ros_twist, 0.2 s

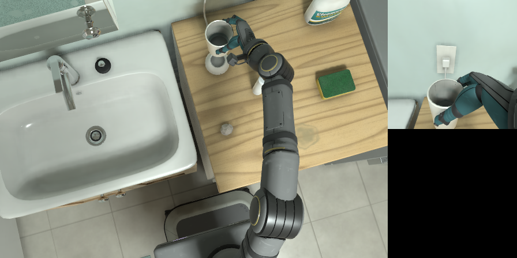R 654 -138 1026, 29 57 -77, 90 -43 2, 62, tips 12 1 106, 17 77 107, 3 73 106. Camera 308 26 2039, 13 -3 -99, -27 -96 -1

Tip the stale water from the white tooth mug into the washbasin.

twist: {linear: {x: 0.043, y: 0.227, z: -0.041}, angular: {x: -0.25, y: 0.11, z: 0.05}}
gripper: {position: 0.046}
thumb: {thumb_x: 0.000, thumb_y: 0.000, thumb_z: 0.000}
index: {index_x: 0.000, index_y: 0.000, index_z: 0.000}
middle: {middle_x: 0.000, middle_y: 0.000, middle_z: 0.000}
